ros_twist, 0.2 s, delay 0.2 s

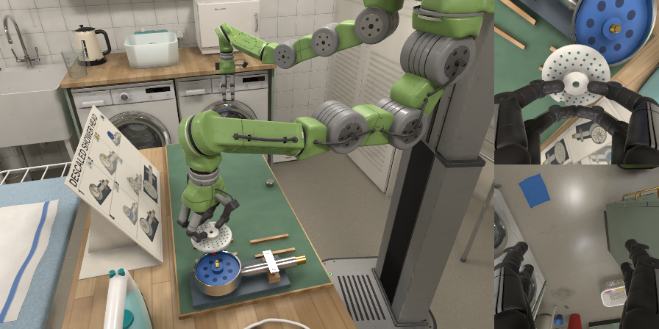R 580 -562 86, 0 0 -100, 0 100 0, 126, tips 18 -74 147, 18 74 147, -18 74 147, -18 -74 147. L 616 379 104, 8 -8 -99, 69 72 0, 27, tips 18 20 132, 18 -23 132, -18 -6 130, -18 6 130. Base. Camera 524 994 653, -1 -85 -53, -100 3 -2

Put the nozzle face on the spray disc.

right_twist: {linear: {x: 0.000, y: 0.000, z: 0.000}, angular: {x: 0.00, y: 0.00, z: 0.00}}
right_gripper: {position: 0.126}
right_thumb: {thumb_x: 0.000, thumb_y: 0.000, thumb_z: 0.000}
right_index: {index_x: 0.000, index_y: 0.000, index_z: 0.000}
right_middle: {middle_x: 0.000, middle_y: 0.000, middle_z: 0.000}
right_ring: {ring_x: 0.000, ring_y: 0.000, ring_z: 0.000}
left_twist: {linear: {x: -0.028, y: 0.123, z: 0.016}, angular: {x: 0.00, y: 0.00, z: -0.25}}
left_gripper: {position: 0.012}
left_thumb: {thumb_x: 0.000, thumb_y: 0.000, thumb_z: 0.000}
left_index: {index_x: 0.000, index_y: 0.000, index_z: 0.000}
left_middle: {middle_x: 0.000, middle_y: 0.000, middle_z: 0.000}
left_ring: {ring_x: 0.000, ring_y: 0.000, ring_z: 0.000}
cmd_vel: {linear: {x: 0.000, y: 0.000}, angular: {z: 0.00}}
